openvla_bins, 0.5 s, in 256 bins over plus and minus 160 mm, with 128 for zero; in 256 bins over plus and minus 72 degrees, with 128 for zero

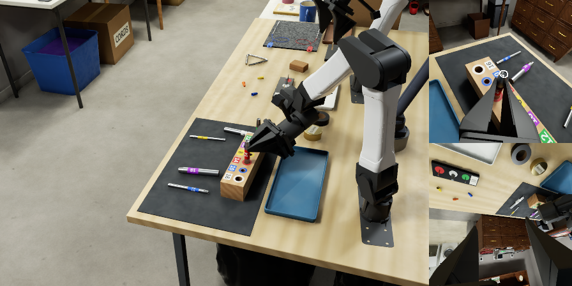R 342 -322 1315, -51 78 35, 32 56 -77, 75. L 89 9 1130, -78 62 -8, -48 -52 71, 13. Camera 790, -4 -80 -60

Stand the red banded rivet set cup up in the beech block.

128 128 128 128 128 128 255 128 128 128 128 128 129 95
